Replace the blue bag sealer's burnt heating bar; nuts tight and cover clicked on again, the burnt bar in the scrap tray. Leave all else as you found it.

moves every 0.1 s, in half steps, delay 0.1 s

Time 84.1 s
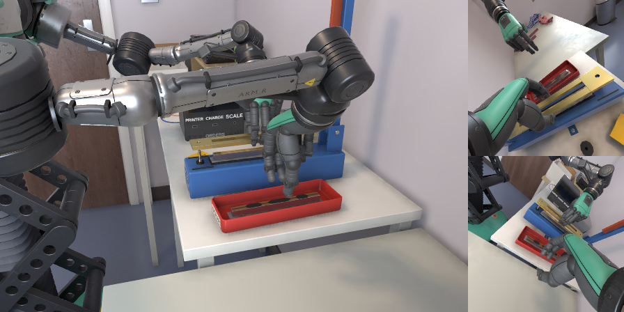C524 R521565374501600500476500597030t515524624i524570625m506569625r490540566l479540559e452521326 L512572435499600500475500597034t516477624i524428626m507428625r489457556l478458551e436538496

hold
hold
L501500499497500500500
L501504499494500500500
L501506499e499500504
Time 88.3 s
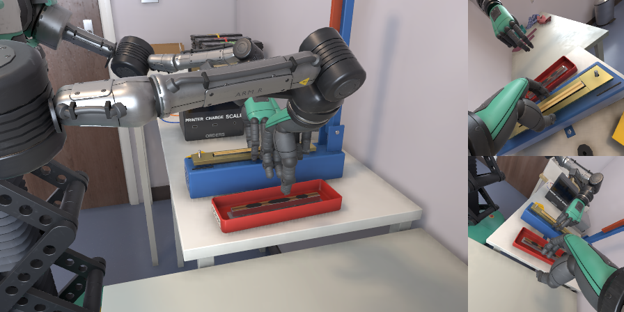C524 R521566379501600500481500598040t515519624i524575625m506575625r490540566l479540559e451522326 L513580434499600498477502597035t516478624i524427626m507427625r489457556l478458551e435540495

R478504593500528500500t500498500 L500500500t500501500i500498500m500498500
R479506598501530499500e503502503 L500494500t500502500i500497500m500497500
R478506599501532499500 L499480501t499509500i500493500m500492500r500502503l501501503
R478504599500532500500 L496464507t499509500r501503504l500501503
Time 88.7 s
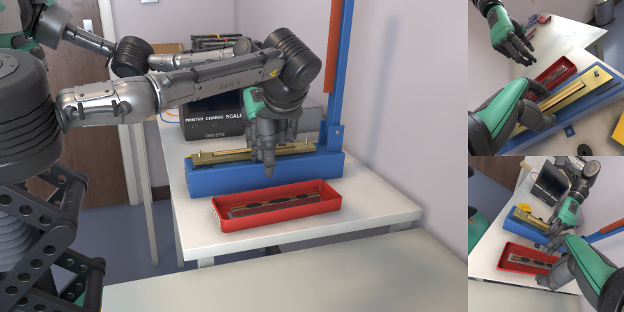C524 R517567398501600500502500600049t515515624i523579625m506579625r490540566l479540559e451523326 L513580434499600498476502597040t516480624i524425626m507424625r489457556l478458551e436540495

R478504599500532500500 L490454524t499506500i499496499m500496500r500502506l501502506
R478504599501532499500 L483450543l500501503
R475512605500532500500m500507501 L475434551
R469518610497530503500m501510501 L469420554m501490500r500500502l500500502
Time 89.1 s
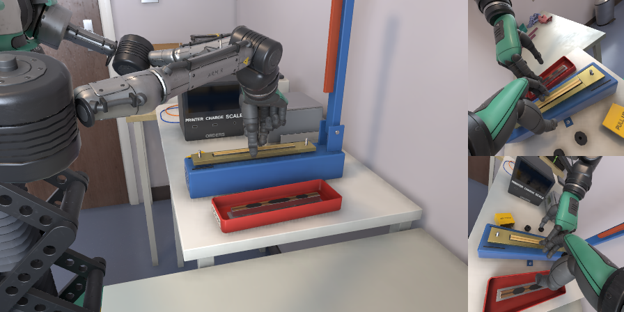C524 R514567418502600502526498596044t515515624i523577625m506571624r490540566l479540559e454524330 L511574442498600499475500597049t515488624i523420625m505427625r490460562l478460556e434540501

R465518615496528504500i501506501m502512502e539512569 L469416562499504496500i500496500m501484500r500500502
R469526610493528504500i502512501m502506501e540512579 L466408557499506496500i500494500m502481500
R474528609493530501500i502514500m502502500 L466416562i500493500m502479500r500500502l501500502
R479532601492532500500i501511500m501500500 L464434565i500494500m503479500e482476550
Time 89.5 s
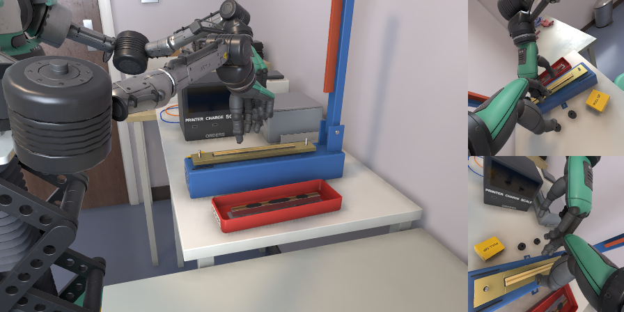C524 R509569439500600504549496587048t515515624i523573626m506582626r490540566l479540559e460527340 L506559459500600498474502596048t515488624i524422625m504429624r490460564l478460558e430538514

R486548576492532500500i500508499m500497499 L461450577i500494500m504478501r500500502
R493560547492530500500i500502500m500496499 L461470594503504500500i500499500m505485500l500501501
R496560521493524501500i499496500m500497500 L461484602503502500500i500502500m501503501
R499544507497516500500i499495500 L461490602i500503500m499511501
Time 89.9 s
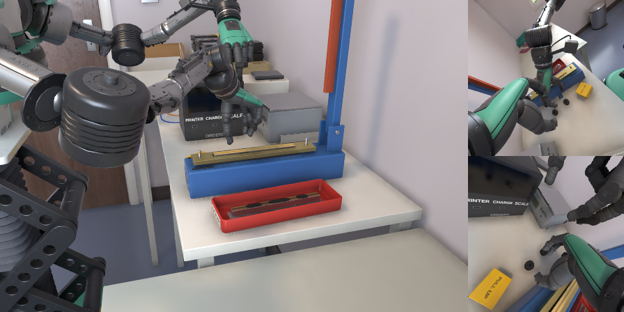C524 R506579456501600502567498574053t515515624i524585625m507581625r490540566l479540559e464534355 L499548476500600498476502597062t515488624i524416625m507407624r490460566l479461559e424535525

R500522500i499495500 L461494602m498512501
Ri500498500 L461494602501500501500
L464494596
L468494586503500500500
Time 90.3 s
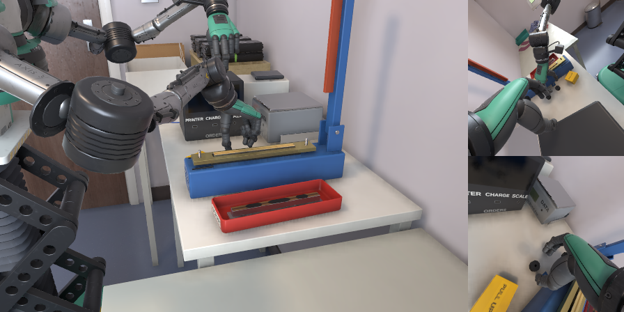C524 R506585457501600501572499569049t515515624i523579625m507579626r490540566l479540559e463536357 L491546499500600499476501597055t515488624i524419625m506418625r490460566l478461560e414534535

L475496568
L482498547
R500500500 L492498523
hold
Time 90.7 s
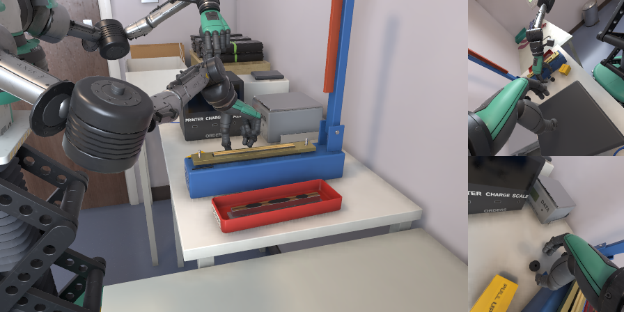C524 R505585457501600501572499569049t515515624i524579625m507579626r490540566l479540559e464536357 L485546515501600500476500597054t515488624i524419625m506418625r490460566l478461560e408532541

L500500500
hold
hold
hold
R496512499499500501500t500505500i500495500m500495500
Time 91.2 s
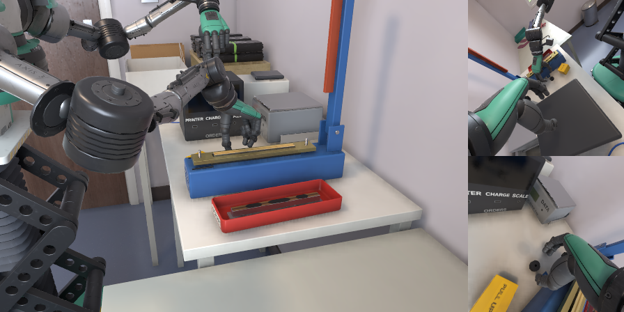C524 R506585457501600501572499569049t515515624i524579625m507579626r490540566l479540559e464537358 L485546515500600500476500597054t515488624i524419625m506418625r490460566l478461560e408532541

R493524499
R493532499i500495500m500494500
R497530500t500504500i500495500m500494500
R499526501i500496500m500494500
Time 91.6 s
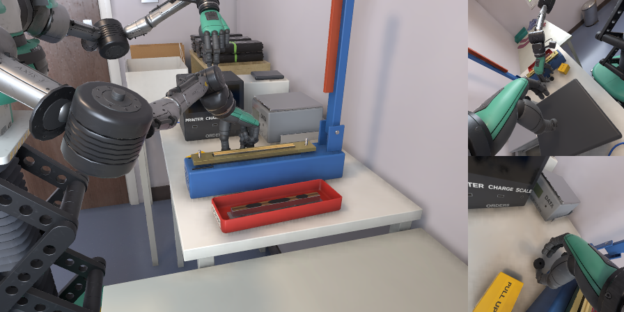C524 R504591457500600500572500569039t515519624i524574625m507574626r490540566l479540559e463538358 L485546515500600500476500597054t515488624i524419625m506418625r490460566l478461560e408532541

R500522500t500503500i500496500m500494500
R500512497t500504500i500496500m500494500
Ri500496500m500494500
Rt500504500i500496500m500494499
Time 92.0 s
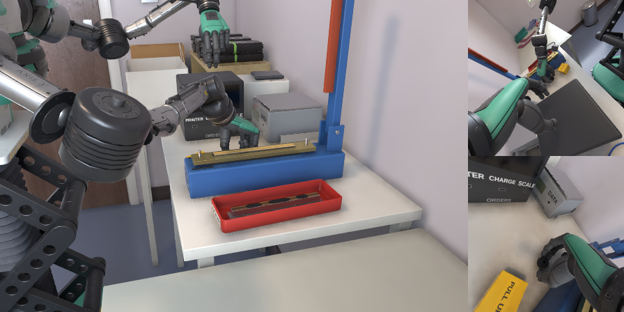C524 R504594457500600500572500569029t515523624i524569625m507566626r490540566l479540559e462540358 L485546515500600500476500597054t515488624i524419625m506418625r490460566l478461560e408532541

Rt500504500i500496500m500494499
Rt500504500i500496500m500495500
Rt500499500i500496500m499500500
R500500500t500499500i500495500m500501500
